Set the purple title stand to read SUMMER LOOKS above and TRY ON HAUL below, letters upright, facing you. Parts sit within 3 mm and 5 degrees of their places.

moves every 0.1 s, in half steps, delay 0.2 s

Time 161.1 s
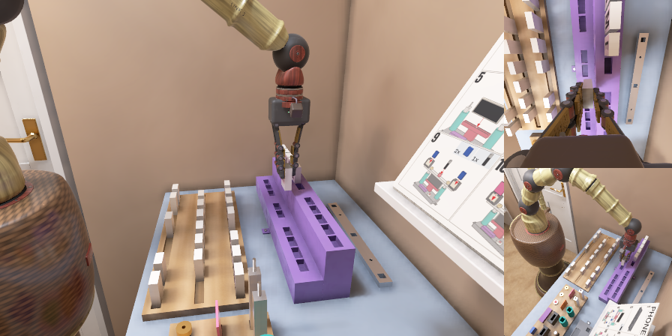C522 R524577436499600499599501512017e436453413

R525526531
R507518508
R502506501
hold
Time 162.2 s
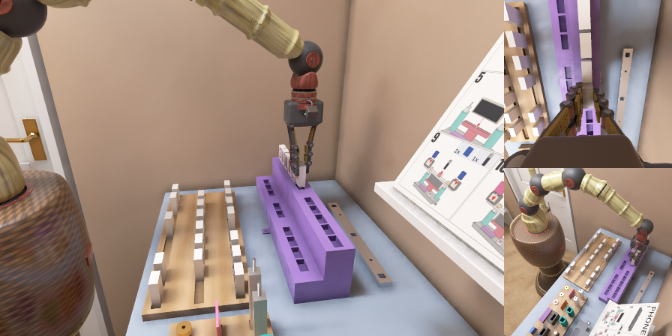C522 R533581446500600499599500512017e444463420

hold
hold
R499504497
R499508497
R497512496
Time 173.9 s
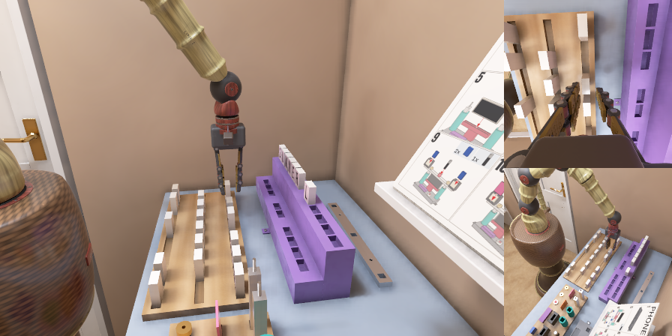C522 R484598454500600500599500512031e423450425

hold
hold
R497518496
R497538496
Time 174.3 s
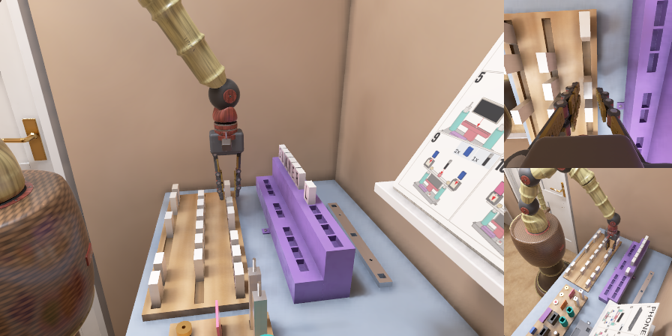C522 R483602455500600500599500512031e424451426

R497548496
R499540497501500498481
R500526500501500498500
R498514499
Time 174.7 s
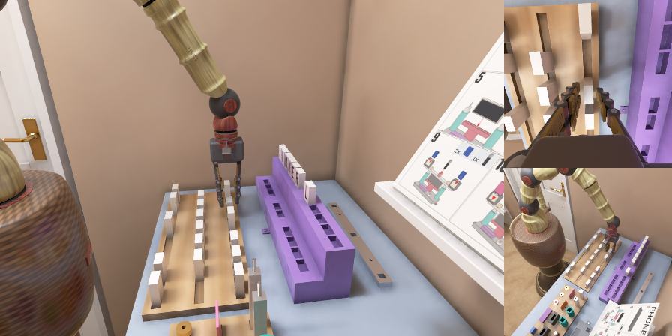C522 R483609455500600500599500512031e427455427

R498506499
hold
hold
hold
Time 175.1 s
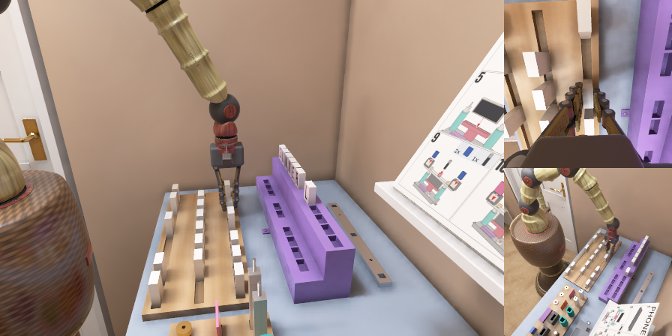C522 R483612455500600500599500512018e428457428

hold
hold
R499474497
R501446498
R504416493
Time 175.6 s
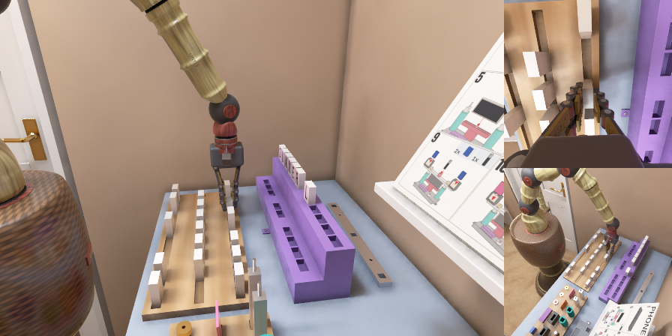C522 R483612455500600500599500512017e428457428

R507406486
R522406471
R536418455
R550438436
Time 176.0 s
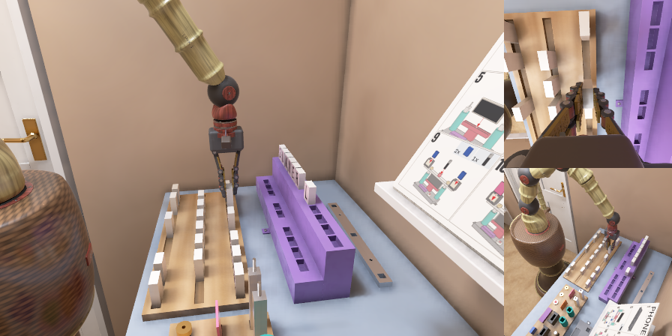C522 R483600454501600500599499512017e422449424

R562452426
R569468416
R571478413
R574484412
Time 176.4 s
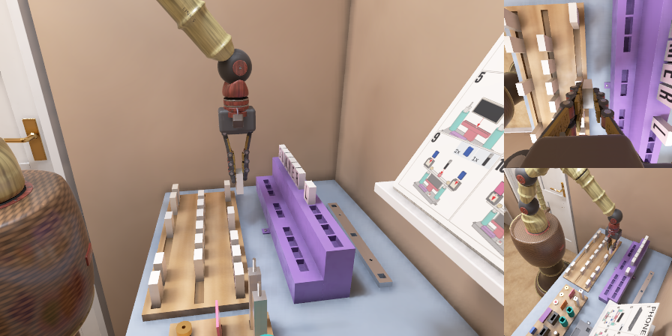C522 R493583443500600501599500512017e421443416

R576484413
R576486415
R580486422
R584490432
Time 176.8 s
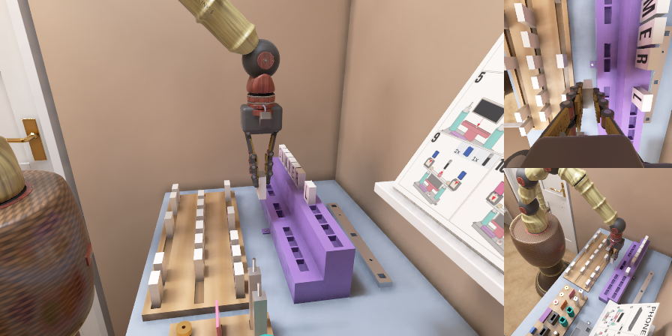C522 R506580427500600501599500512017e427446408

R589492449
R583504477
R575512507
R554520518
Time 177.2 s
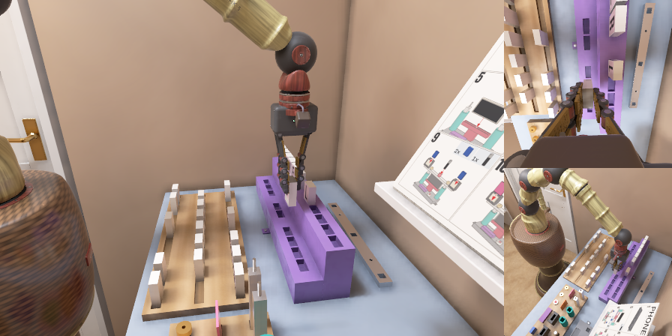C522 R525577411500600500599500512017e437452402

R532522516
R512516508501500498500
hold
R499500502
